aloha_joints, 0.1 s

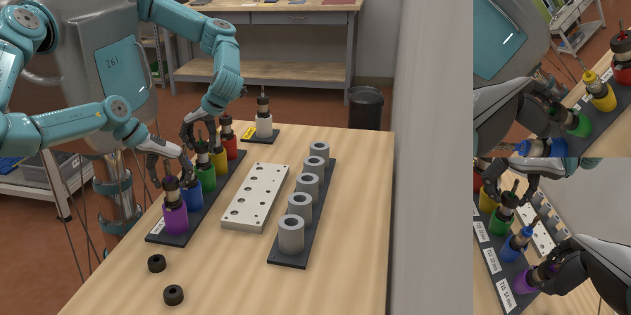R joints 43 65 -80 137 19 -60 60, 323 -194 151, 0 -1 -100, 91 41 -1, 43, tips 13 18 124, 24 75 125, 6 75 125. L joints 69 3 -91 72 102 -98 -116, 323 4 153, 0 1 -100, 99 -13 0, 43, tips 14 -17 124, 24 -75 125, 6 -75 125. Torso joints 476. Base. Camera 805 -1007 702, -31 83 -47, 95 32 -6
[1.211, 0.045, -1.594, 1.257, 1.782, -1.713, -2.029, 0.45, 0.014, -0.017, 0.124, 0.024, -0.075, 0.125, 0.006, -0.075, 0.125, 0.752, 1.142, -1.398, 2.399, 0.337, -1.043, 1.039, 0.44, 0.013, 0.018, 0.124, 0.024, 0.075, 0.125, 0.006, 0.075, 0.125, 0.476, 0.000, 0.000, 0.000]

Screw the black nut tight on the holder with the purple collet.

[1.178, 0.183, -1.544, 1.376, 1.815, -1.514, -1.703, 0.51, 0.014, -0.014, 0.124, 0.024, -0.078, 0.125, 0.006, -0.077, 0.125, 0.936, 1.213, -1.528, 2.289, 0.723, -0.700, 0.461, 0.51, 0.014, 0.014, 0.124, 0.024, 0.077, 0.125, 0.007, 0.078, 0.125, 0.477, 0.000, 0.000, 0.000]
